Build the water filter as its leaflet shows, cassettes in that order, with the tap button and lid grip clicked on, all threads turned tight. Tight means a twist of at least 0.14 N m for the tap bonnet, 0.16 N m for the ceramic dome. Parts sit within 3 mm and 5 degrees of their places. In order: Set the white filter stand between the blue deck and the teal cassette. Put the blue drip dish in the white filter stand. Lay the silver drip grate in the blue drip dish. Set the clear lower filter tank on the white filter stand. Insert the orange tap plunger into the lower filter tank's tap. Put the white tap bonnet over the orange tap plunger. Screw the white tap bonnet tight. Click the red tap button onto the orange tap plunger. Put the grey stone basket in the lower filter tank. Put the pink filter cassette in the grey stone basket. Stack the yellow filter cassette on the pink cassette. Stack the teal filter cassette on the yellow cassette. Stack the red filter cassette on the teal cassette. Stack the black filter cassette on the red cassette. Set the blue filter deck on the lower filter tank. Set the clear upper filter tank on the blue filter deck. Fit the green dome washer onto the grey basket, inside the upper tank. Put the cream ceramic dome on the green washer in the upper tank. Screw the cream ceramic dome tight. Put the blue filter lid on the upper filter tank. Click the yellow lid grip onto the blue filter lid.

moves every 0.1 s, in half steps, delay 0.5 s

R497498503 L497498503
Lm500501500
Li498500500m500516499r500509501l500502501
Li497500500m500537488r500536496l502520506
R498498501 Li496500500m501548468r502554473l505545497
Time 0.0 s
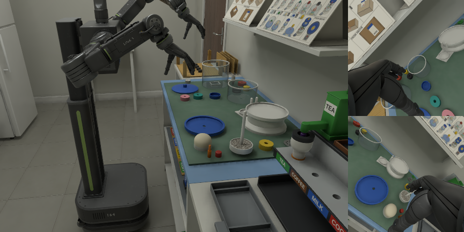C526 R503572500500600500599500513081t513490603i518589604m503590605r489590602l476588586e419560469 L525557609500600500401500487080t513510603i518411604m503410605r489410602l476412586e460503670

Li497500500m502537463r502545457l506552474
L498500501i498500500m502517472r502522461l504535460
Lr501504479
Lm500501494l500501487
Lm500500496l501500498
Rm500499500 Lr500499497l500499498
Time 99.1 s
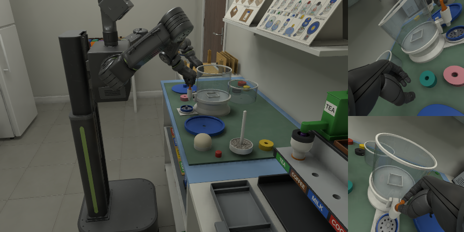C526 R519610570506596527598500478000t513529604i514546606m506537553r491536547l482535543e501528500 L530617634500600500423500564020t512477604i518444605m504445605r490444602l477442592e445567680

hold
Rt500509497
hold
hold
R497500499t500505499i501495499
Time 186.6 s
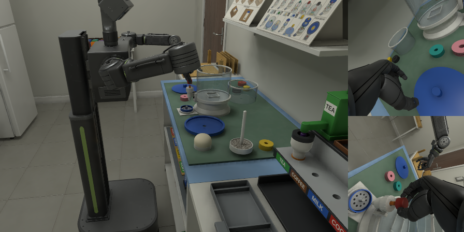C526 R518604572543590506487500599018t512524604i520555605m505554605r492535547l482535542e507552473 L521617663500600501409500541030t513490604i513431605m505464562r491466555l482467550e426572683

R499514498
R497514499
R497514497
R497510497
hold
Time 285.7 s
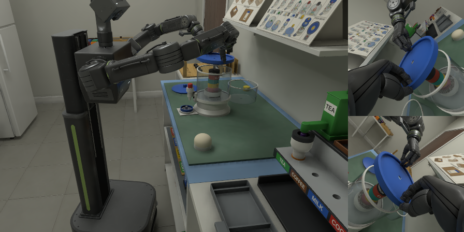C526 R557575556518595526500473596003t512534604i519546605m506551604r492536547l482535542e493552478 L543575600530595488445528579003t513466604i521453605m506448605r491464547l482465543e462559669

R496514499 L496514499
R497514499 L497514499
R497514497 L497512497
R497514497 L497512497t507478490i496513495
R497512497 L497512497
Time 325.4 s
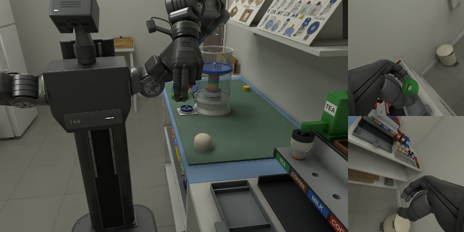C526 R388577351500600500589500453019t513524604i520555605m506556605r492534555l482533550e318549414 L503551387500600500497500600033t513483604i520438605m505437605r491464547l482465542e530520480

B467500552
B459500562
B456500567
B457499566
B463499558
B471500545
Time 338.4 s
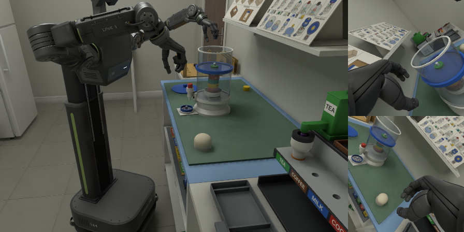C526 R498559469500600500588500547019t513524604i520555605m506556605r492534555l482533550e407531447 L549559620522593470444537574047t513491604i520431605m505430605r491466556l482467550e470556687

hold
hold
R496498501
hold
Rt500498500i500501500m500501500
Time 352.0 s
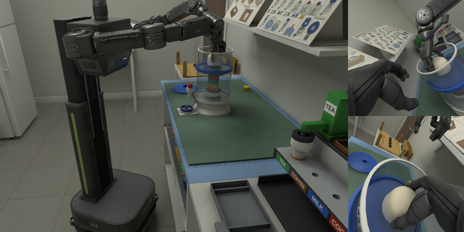C526 R549577578500600500553500585073t512499605i520586605m505582606r491534556l482533550e477539515 L549551620522593470444537574047t513491604i520431605m505430605r491466556l482467550e470550687

R499496498501614497500t500501500i500499500m500499500r500500501l500500501
R497496499501580497500t500499500i500501500m500502500
R497496497499526498500t500499501i499502500m500503500
R495496497499470498500t500499501i499503499m500504500r500500501
R494498495500420500500
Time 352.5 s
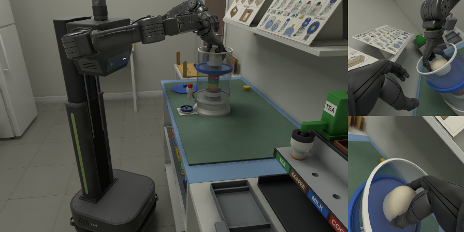C526 R549577578499600500599501515069t513501605i520584606m506580605r492534553l483533548e477535515 L549551621522593470444537574047t513491604i520431605m505430605r491466556l482467550e470549687

R496500495500390500500i500501500e506530437
R497498497500374500500i500498501
R497498499501368497500t500499500m500501500
R498498501501366497500t500498500m500502500e503540503
R497498499503372497500t500500499i500501500m500496500r500500501l500500501e506526538
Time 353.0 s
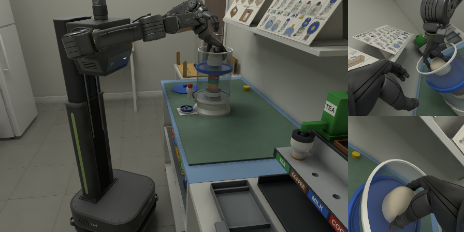C526 R549577578500600500600500500075t513497606i520586605m506584605r492534555l482533549e477535518 L549551621522593470444537574047t513491604i520431605m505430605r491466556l482467550e470549687

R497498499503388497500e503506570
R497496499503420497500t500501499
R497494499503476497500t500502500m500496500
R496496499501530497500t500501500i500499500m500499500
R495496497500580500500t500507501i500496501m500496500r500500498l500500499
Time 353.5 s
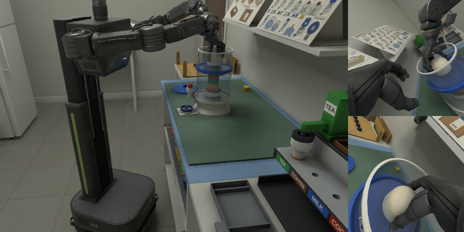C526 R549577578499600499565501576076t513497605i520586605m506585605r492534555l482533549e478542513 L549551620522593470444537574047t513491604i520431605m505430605r491466556l482467550e470550687

R492498496500610500500t500511501i500495501m500494500l501500498e493456452
R493500498502624499500t501512501i500496501r500500497e495464476
R494500500502630499500l501500498e499478509
R496500501501632497500r500500498l501500498e500492540
R497498499501628497500t501506501i500498501m500497500r500500499l500500499
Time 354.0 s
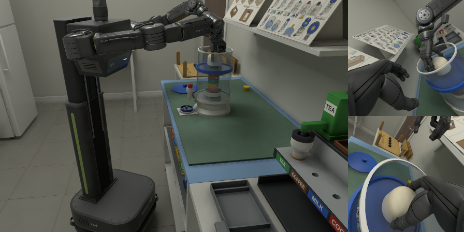C526 R549577578500600500553500585071t512499605i520584606m506580605r492534555l482533550e477540515 L549551621522593470444537574047t513491604i520431605m505430605r491466556l482467550e470550687

R499498498501614496500t500501500i499500500m500499500r500500501l500500501
R497498499499582496500t500499500i500501500m500501500
R497498499499526498500t500498500i500502499m500501500
R497498497499470498500t500498500m500502500
R497498497500420500500t500498500m500503500
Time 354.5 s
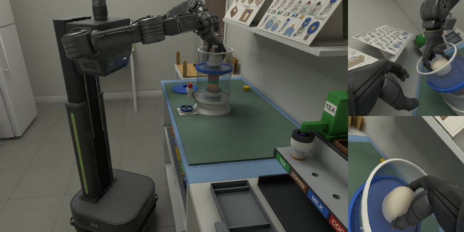C526 R549577578499600501599501516069t512500605i520583606m506579605r492534552l483533547e477535515 L549551621522593470444537574047t513491604i520431605m505430605r491466556l482467550e470550687

R494498495500390500500t500498500e505530436
R495498497499374498500
R496498499501368497500e506544471
R496498501501366497500i501503499e503538503
R497498499501372497500t501503500i501503499m499496500r500500502l500500502e504526541
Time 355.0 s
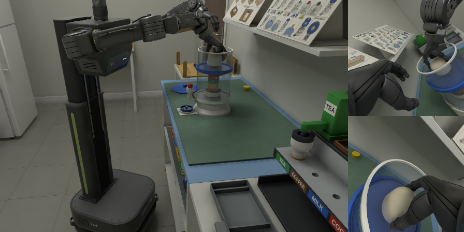C526 R549577578500600501600500500073t512497605i520584606m506582605r492534553l482533548e477535518 L549551621522593470444537574047t513491604i520431605m505430605r491466556l482467550e470549687

R497498499503388497500m499495500
R497498499503420497500i500502499
R496498499504474499500t500503500m500497500e499498523
R494498500500530500500t500501500i500501500m500499500
R494498495500580500500t500506501i500499500m500497500r500500499l500500499
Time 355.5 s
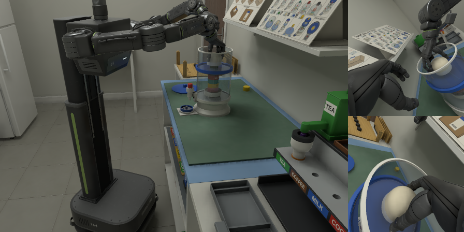C526 R549577578499600499565501576075t512496605i520585606m506583605r492533554l482533549e478542513 L549551621522593470444537574047t513491604i520431605m505430605r491466556l482467550e470550687

R492498496500610500500t502511501i500496501m500495500r500500497l500500498
R493500498502624499500m500494500l501500498e492456475
R494500500502630499500t501510501i500496501m500491500l501500498e494470508
R496498501501634497500r500500498l501500498
R498498501501628497500t500505501i500498501m500494500l500500499
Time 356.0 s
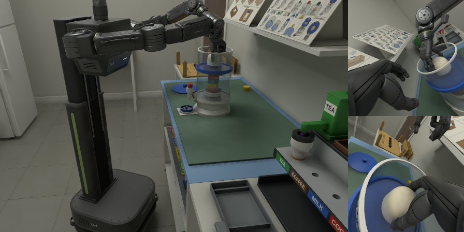C526 R549577578500600500553501585071t512499605i520585606m505579605r492534555l482533550e478541515 L549551621522593470444537574047t513491604i520431605m505430605r491466556l482467550e470550687

R498498501501614497500t500501500i500501500m500499500r500500501l500500501
R497498499501590497500t501500500m500501500
R496498499499558498500t501499500i500501500m500503500r500500501l500500501
Rt501499500i500502499m500503500
Rt501498500m500503500
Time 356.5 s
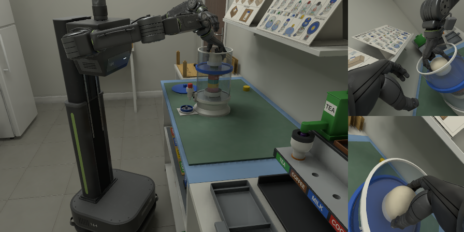C526 R549577578499600500599501515068t512501605i520583606m505579605r492533552l483533547e476533516 L549551620522593470444537574047t513491604i520431605m505430605r491466556l482467550e470550687

Ri500502499m500503500
hold
Ri500503499m500501500
Ri500504499
R497500497500504500500
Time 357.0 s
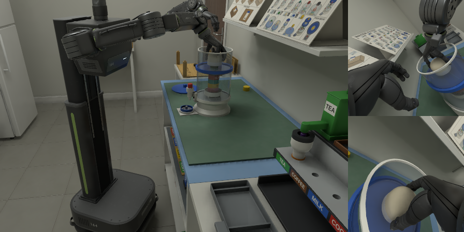C526 R549577578500600501597500475073t513498605i520584606m505583605r492533553l482533548e476532524 L549551620522593470444537574047t513491604i520431605m505430605r491466556l482467550e470549687

R497502497500496500500
R497502497500474500500t500497500m500502500r500500501l500500501
R497500499500442500500t500496499
R497500497500408500500i500499501r500500502e506516431
R495498497502384499500l500500501
R495498497502372499500t500498500
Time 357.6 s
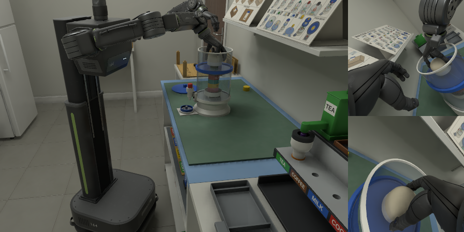C526 R549577578500600500597500474077t513497605i520588605m505584605r492533553l482533548e476532525 L549551620522593470444537574047t513491604i520431605m505430605r491466556l482467550e470549687

R497496499502366499500
R499498498501364497500e507554502
R499500498503370497500t500507501i500495501m500496500e507538537
R497500499503384497500i500494501e505514570
R496498501503418497500t500506500i500494500m500496500
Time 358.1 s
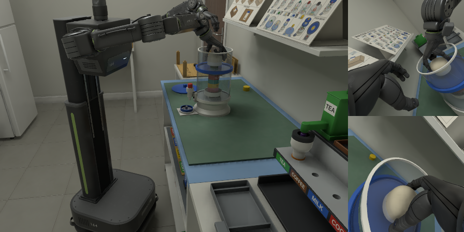C526 R549578578499600500595501531081t513493604i520587605m505586605r492533555l482533550e477536513 L549551620522593470444537574047t513491604i520431605m505430605r491466556l482467550e470549687

R496496499503474497500t500503500i500501500m500496500e501486523
R496496499501530497500t500502500m500495500
R494498495500580500500t500501500i500499500m501500500e493464444
R492498496500610500500t500506501i500494501m500499500e493466452
R493500498502624499500t501511501i500492501m500496500r500500498l501500498e494476473
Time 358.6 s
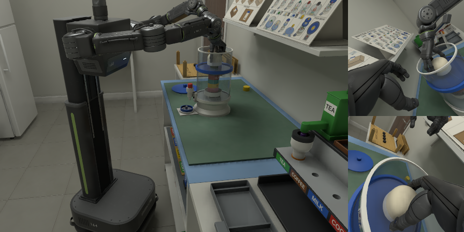C526 R549578578499600500542501591071t513499605i520582606m505583605r492533555l482533550e478542518 L549551620522593470444537574047t513491604i520431605m505430605r491466556l482467550e470550687

R496498501501630497500t501512501i500493501m499494500e496484508
R498498501503632497500r500500497
R498498501501628497500t500506500i499496500m500497500r500500499
R497496499501614497500t500501500i499500500m500499500r500500501l500500501
R497496499501582497500t500499500i500502500m500501500
